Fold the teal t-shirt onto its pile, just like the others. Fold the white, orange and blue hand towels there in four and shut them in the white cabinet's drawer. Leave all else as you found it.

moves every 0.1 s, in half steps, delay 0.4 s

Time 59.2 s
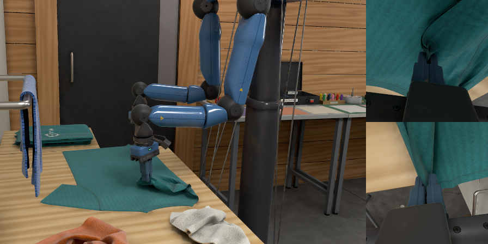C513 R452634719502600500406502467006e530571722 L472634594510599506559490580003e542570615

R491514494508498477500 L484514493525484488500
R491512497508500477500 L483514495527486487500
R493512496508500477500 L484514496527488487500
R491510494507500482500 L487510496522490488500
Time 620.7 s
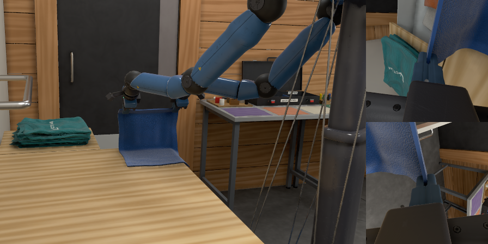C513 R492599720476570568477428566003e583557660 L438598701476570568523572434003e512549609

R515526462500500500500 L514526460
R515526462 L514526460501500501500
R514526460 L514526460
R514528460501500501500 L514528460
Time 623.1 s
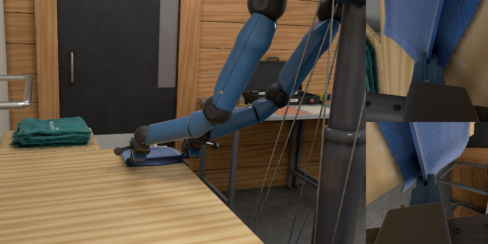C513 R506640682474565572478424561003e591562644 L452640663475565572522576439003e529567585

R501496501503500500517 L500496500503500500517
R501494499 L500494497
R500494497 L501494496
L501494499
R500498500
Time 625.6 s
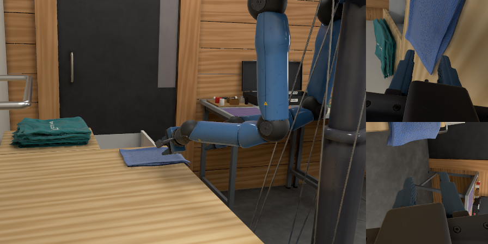C513 R529621674456550575476413544045e631573646 L487621651455550574524586456045e572572557

R521496507503492503500 L533496501504492501500
R521496507504492501500 L533498501504492501500
R518494507504492501506 L534496499504492501506
R520496508504492504500 L537496499504492501500
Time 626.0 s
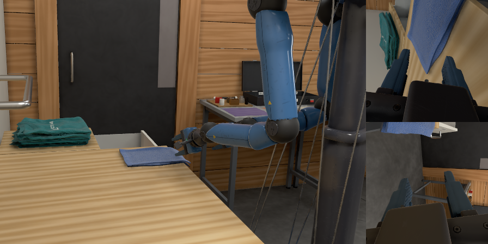C513 R535619676449545573475411538051e640573647 L497619651448546572525589461051e575570549

R524496510504490504500 L538494501506490503500
R527494509506490503507 L541494501504488504507
R528492508506490503500 L544492501504488504500
R530494509504488504506 L545492499507488504506
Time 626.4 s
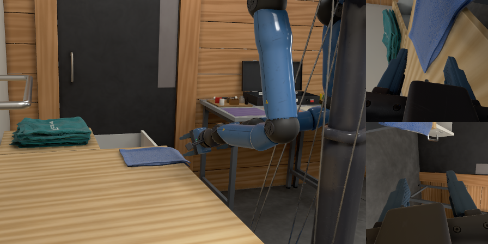C513 R540618678443542570474409533057e650572649 L506619651443543570526590466057e572568541

R524494510504490504500 L540492499506490503500
R518496507504492501500 L531494500504492501500
R510498504 L517498500
L506500500
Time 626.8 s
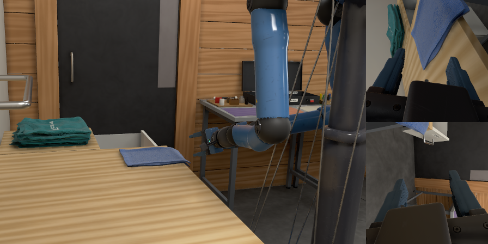C513 R546617680436538566474408528070e659569649 L516617651435538566526592472070e563568538

R500500500 L500500500500500500500
hold
hold
B500497503
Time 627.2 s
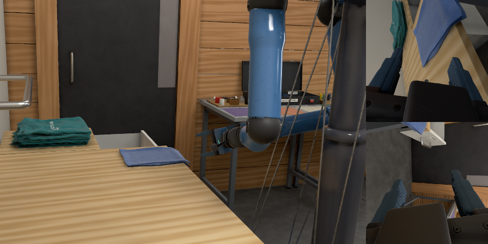C513 R549616681433536565473407525070e663568648 L520616651432536564526593475070e559568538

B501492508
B503486514
B504480520
L501500504 B504475526
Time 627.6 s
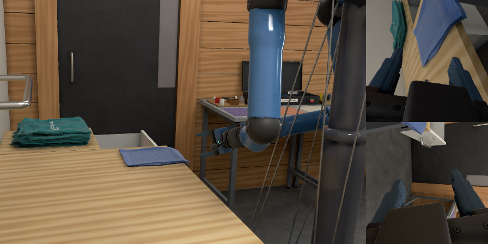C513 R549616681433536565473407525070e663568649 L520616651432536564526593475070e559568538

B505469531
B507464536
B508460541
B509456546
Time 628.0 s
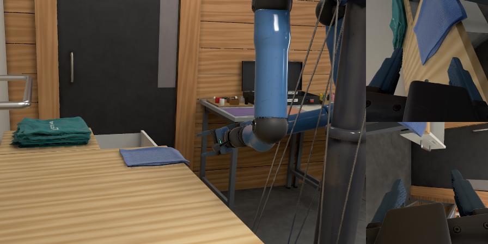C513 R548616683430536561472407523070e664568655 L521616652429536561528593476070e564568541

B509452550
B510448554
B511445557
B513442559
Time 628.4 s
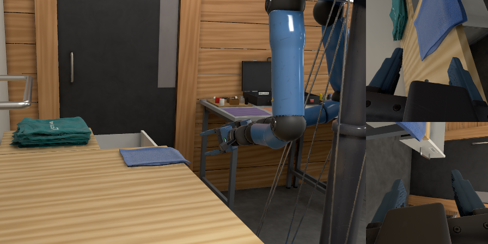C513 R547616690423536553470407520070e665568674 L524616655423536552530593480070e579568549

B513440561
B513439563
B513438565
B514437565
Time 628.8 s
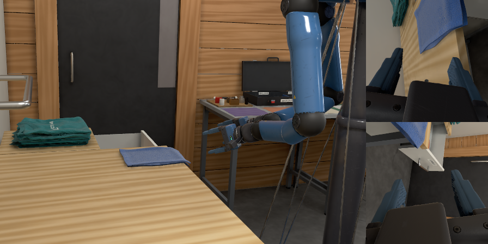C513 R543616700414536537466407514070e662568710 L527616661414536536533593486070e603568570

B513437564
B513438564
B513439563
B513441561
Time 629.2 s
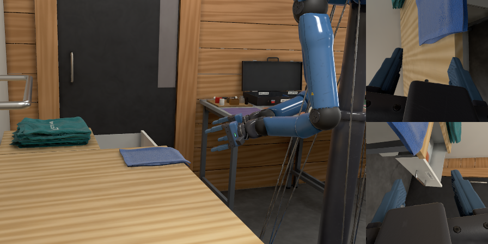C513 R537616709409536519464407507070e651568743 L529616668409536518536593493070e622568594

R499500499 B512443559
B511446557
B510449553
B509452549
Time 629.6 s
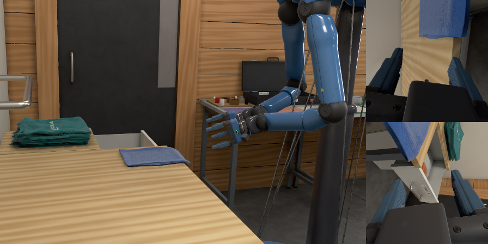C513 R530616717407536501464407500070e635568772 L530616676407536500536593500070e636568620

B508456545
B507461541
B507466535
B506471530
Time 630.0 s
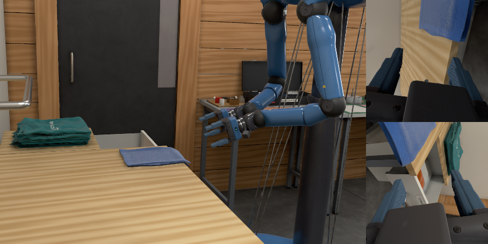C513 R522616722408536485464407494070e617568794 L529616682408536484536593506070e643568645

B504476525
B503481519
B502487513
B501493507
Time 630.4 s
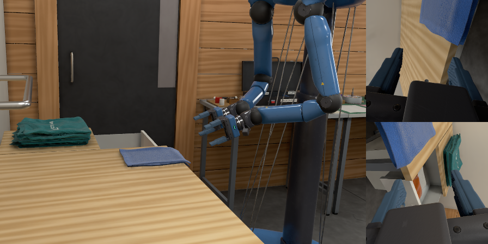C513 R517616725410536476465407490070e606568805 L528616685410536475535593509070e645568658

hold
hold
hold
hold
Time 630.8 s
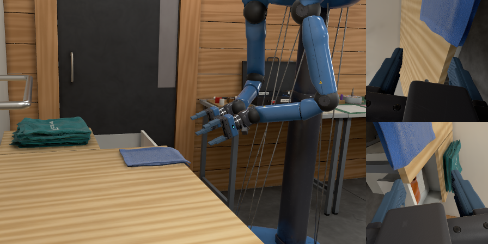C513 R515616726412536471466407488070e597568812 L528616687412536470535593511070e646568668

hold
hold
R500502500 L500502500
R500512500e500514500 L500512500e500514500
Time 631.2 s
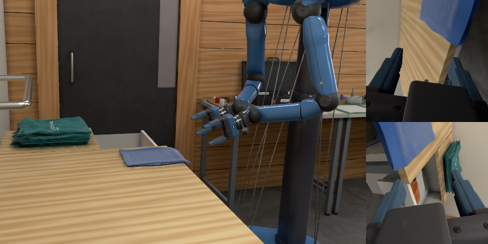C513 R515616725411536471466407488070e597568812 L528616686412536470535593512070e646568668

R500528500e500530500 L500528500e500530500
R500540500e500540500 L500540500e500540500
R500550500e499542499 L500550500e499542501
R500548500e499542499 L500548500e499542501
